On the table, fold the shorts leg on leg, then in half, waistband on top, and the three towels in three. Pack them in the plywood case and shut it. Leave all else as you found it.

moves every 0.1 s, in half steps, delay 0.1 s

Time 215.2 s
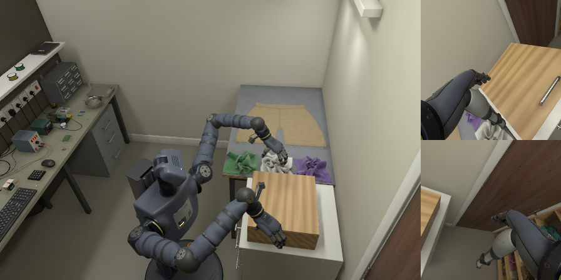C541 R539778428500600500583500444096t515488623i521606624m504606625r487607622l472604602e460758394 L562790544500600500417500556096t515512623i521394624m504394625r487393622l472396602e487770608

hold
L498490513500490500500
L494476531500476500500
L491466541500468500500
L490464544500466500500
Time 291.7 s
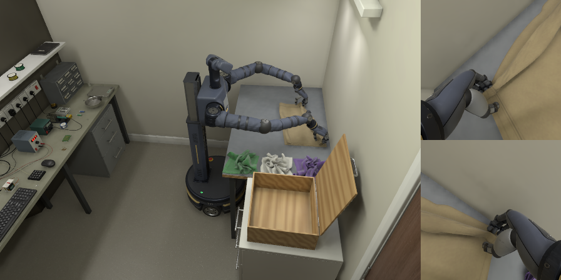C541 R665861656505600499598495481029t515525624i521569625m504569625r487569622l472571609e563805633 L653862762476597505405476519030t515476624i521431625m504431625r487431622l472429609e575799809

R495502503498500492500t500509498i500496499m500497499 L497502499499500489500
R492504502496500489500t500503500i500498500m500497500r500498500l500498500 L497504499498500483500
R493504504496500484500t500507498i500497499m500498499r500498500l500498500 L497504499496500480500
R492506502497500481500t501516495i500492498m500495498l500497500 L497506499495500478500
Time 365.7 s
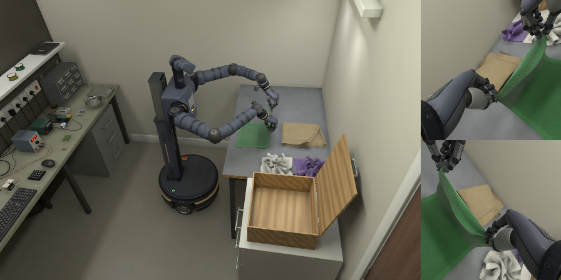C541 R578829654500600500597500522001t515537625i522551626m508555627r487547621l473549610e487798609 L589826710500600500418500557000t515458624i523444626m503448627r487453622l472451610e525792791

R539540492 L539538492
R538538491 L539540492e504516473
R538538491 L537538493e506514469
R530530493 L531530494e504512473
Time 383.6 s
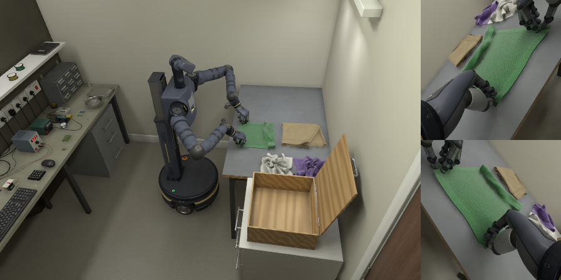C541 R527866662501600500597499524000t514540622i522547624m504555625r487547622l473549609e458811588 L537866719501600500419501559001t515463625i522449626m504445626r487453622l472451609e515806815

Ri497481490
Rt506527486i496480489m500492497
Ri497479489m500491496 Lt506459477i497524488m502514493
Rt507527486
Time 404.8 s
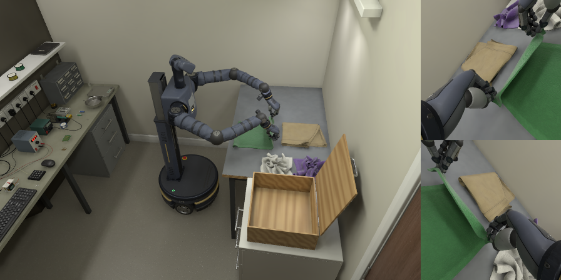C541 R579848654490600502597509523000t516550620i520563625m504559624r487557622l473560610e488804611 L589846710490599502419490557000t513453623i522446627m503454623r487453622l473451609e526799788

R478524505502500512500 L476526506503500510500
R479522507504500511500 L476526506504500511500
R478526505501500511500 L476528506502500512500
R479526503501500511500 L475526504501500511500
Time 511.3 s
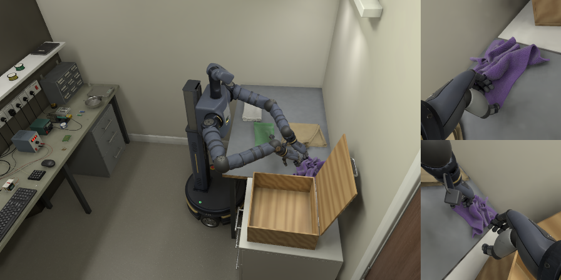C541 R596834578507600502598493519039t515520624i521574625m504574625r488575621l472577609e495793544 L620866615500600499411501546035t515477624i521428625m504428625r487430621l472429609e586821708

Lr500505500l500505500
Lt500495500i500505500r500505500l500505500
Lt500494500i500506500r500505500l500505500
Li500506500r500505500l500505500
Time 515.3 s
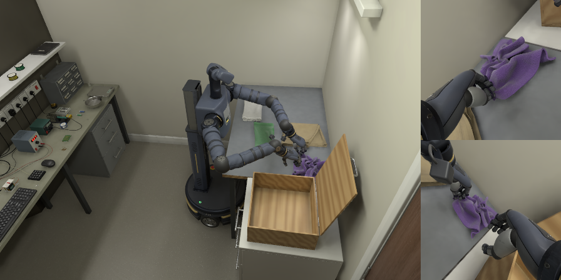C541 R596834578507600502598493519039t515520624i521574625m504574625r488575621l472577609e495793544 L619858625500600500410500544000t516449623i522435625m503435624r487439622l473437609e589817715

L493486549501496502500
L492488548500496500500e508494548
L492490548500496500500
L493490549
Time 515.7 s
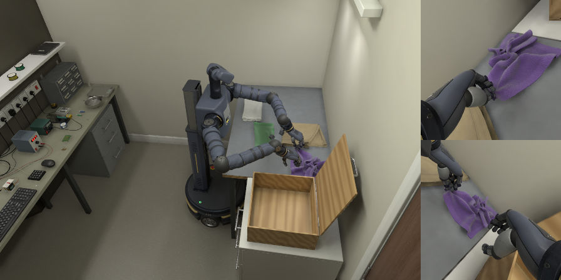C541 R596834578507600502598493519039t515520624i521574625m504574625r488575621l472577609e495793544 L617854635501600500409501541000t516449623i522435625m503435624r487439622l473437609e591817725

L493492549501496502500
L491492550
L490494549500496500500
L490496549500496500500
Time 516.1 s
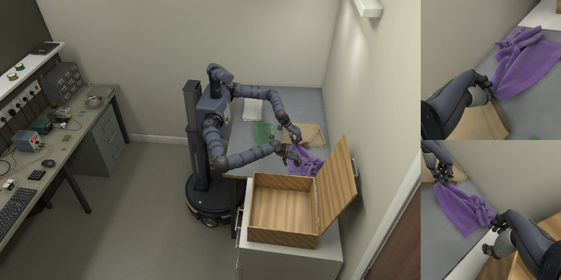C541 R596834578507600502598493519039t515520624i521574625m504574625r488575621l472577609e495793544 L616853646500600500408500538000t516449623i522435625m503435624r487439622l473437609e591817735

L491498541
L494498531501498502500
L497500515
hold
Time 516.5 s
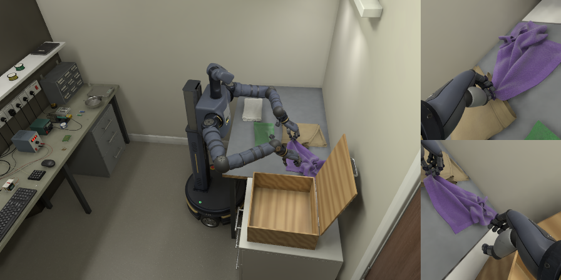C541 R596834578507600502598493519039t515520624i521574625m504574625r488575621l472577609e495793544 L614852654500600500407500536000t516449623i522435625m503435624r487439622l473437609e590817744

L500500500
hold
hold
hold
R505506513
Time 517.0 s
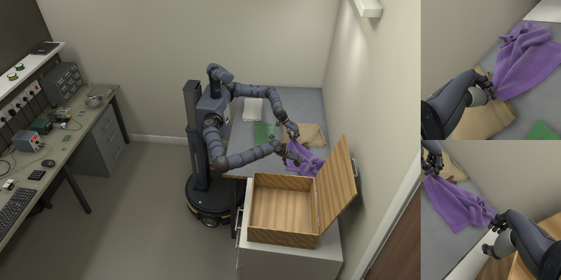C541 R596834578507600502598493519039t515520624i521574625m504574625r488575621l472577609e495793544 L614852654500600500407500536000t516449623i522435625m503435624r487439622l473437609e590817744

R510516527498502501500
R515528540497502504500e531498506
R518536550500502504500e542498511
R518542550500502504500
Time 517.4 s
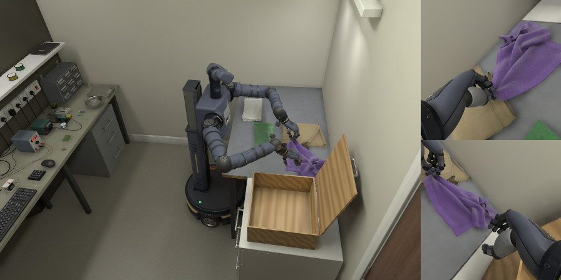C541 R598838583506600501598494518039t515520624i521574625m504574625r488575621l472577609e499793545 L614852654500600500407500536000t516449623i522435625m503435624r487439622l473437609e590817744

R515544544499502503500
R514546538499502503500
R512548534500502504500
R510550527500502504500
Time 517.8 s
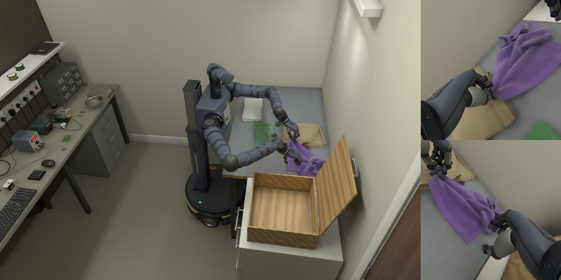C541 R602848594502600501599498516039t515520624i521574625m504574625r488575621l472577609e509796548 L614852654500600500407500536000t516449623i522435625m503435624r487439622l473437609e590817743

R509552520499502503500
R506556515
R505556513e518514508
R502548508500500500500e513514507
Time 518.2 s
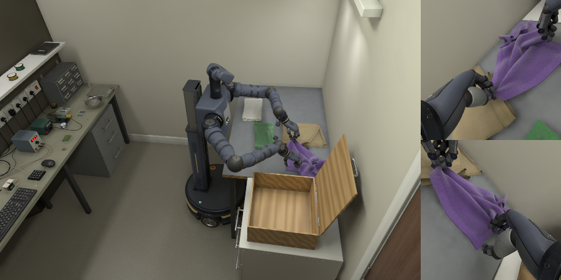C541 R603859598500600500599500515039t515520624i521574625m504574625r488575621l472577609e513799550 L614852654500600500407500536000t516449623i522435625m503435624r487439622l473437609e590817744

R502534504
R501518502
hold
hold
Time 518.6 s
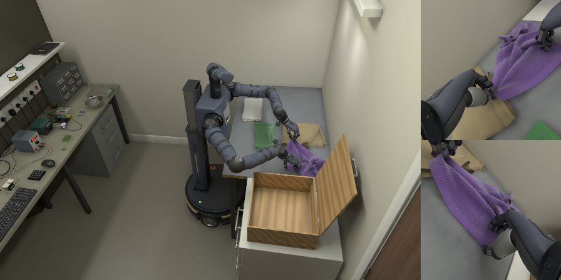C541 R604866599501600500599499515039t515519624i521574625m504573625r488575621l472577609e514802550 L614852654500600500407500536000t516449623i522435625m503435624r487439622l473437609e590817744

Ri500501501
Rt501505501i500497501m500497501r500496500l500496500
Rt501505500i500496500m500496500r500495500l500495500
Rt500506500i500494500m500495500l500495500
Rt500507500i500494500m500494500r500495500l500495500
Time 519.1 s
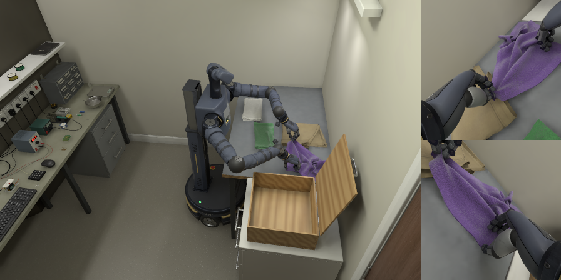C541 R604866599501600500599499515037t515520625i521572626m504573626r488571621l472574609e514802550 L614852654500600500407500536000t516449623i522435625m503435624r487439622l473437609e590817744

Ri500494500r500495500l500495500
Rt501502499i500493499m500494499r500495500l500495500
Ri500493499m500494499r500495500l500495500
Ri500493499m500494499r500495500l500495500
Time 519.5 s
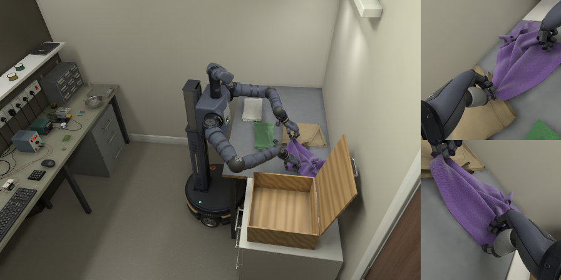C541 R604866599501600500599499515030t514522625i521566626m504568626r488566621l472567609e514802551 L614852654500600500407500536000t516449623i522435625m503435624r487439622l473437609e590817744

Rt501501500m500495500r500495500l500495500
R497506499i500494500m500495500r500495500l500495500
Ri500495500m500495500r500495500l500495500
Ri500494500m500494500r500495500l500495500
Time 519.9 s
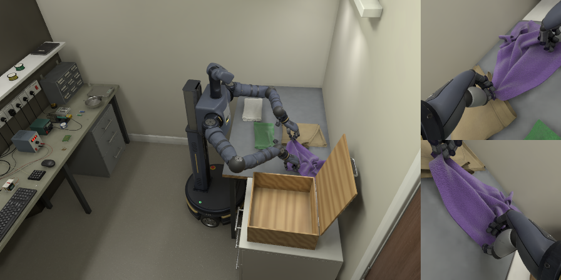C541 R604866599501600500599499515026t514521625i521561626m504563626r488558622l472560609e515802551 L614852654500600500407500536000t516449623i522435625m503435624r487439622l473437609e590817744

Ri500492500m500494500r500495500l500495500
Ri500492499m500499499r500495500l500495500
Ri500490498r500495500l500495500
Rt501505500i500492498m500498499
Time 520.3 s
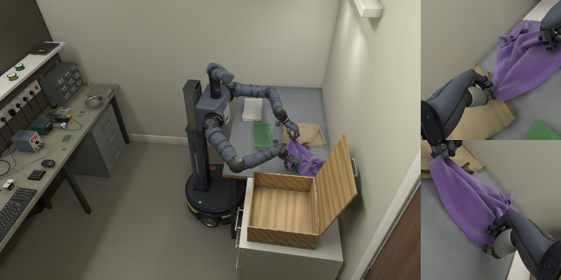C541 R604865599501600500599499515022t515521625i521557627m504560626r488553622l472555609e515802551 L614852654500600500407500536000t516449623i522435625m503435624r487439622l473437609e590817744

Rt502519496i499488495m501494498
Rt503533490i498481492m501490497r500499500
Rt505540482i497478489m501488495r500498500l500498500
Rt504533484m500490496r500498500
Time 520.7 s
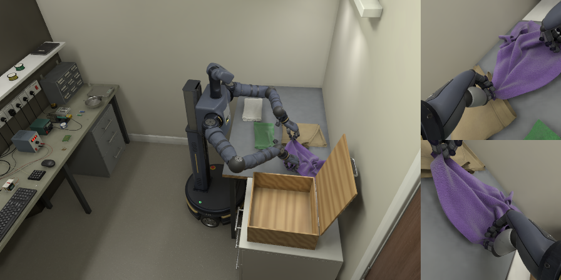C541 R604866599501600500599499515003t515533623i518549625m505554623r488549622l472551609e514802551 L614852654500600500407500536000t516449623i522435625m503435624r487439622l473437609e590817744

Rt505533484i500478489m500492497r500498500l500498500
Rt504534484m500491497
Rt504535483i497477488
Rt504536483m501490496
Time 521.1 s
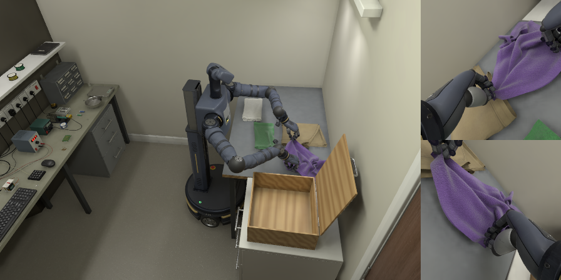C541 R604866599501600500599499515001t516533623i521549625m504551624r488547622l472549609e514802551 L614852654500600500407500536000t516449623i522435625m503435624r487439622l473437609e590817744

hold
Rt504537482m501490496
hold
hold
Rm499490495
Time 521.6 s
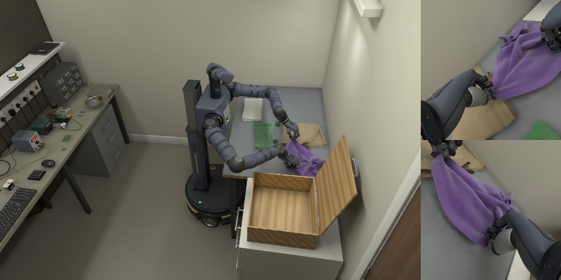C541 R604866599501600500599499515001t516534624i521549625m506550624r488547622l472549609e514802551 L614852654500600500407500536000t516449623i522435625m503435624r487439622l473437609e590817744

hold
hold
hold
R496494497 L500496500
R498482496 L500490500
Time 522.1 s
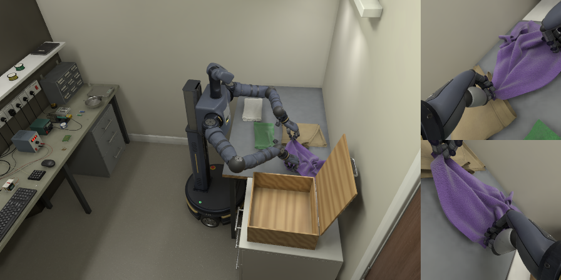C541 R604866599501600500599499515001t516533624i521549625m504550624r488547622l472549609e514802551 L614852654500600500407500536000t516449623i522435625m503435624r487439622l473437609e590817744

R500464496499502498500 L501484497501504497500
R500452496 L500482496500508496500
R500448491498502496500 L501484493500510496500
R500448487498502496500 L503484489498510496500
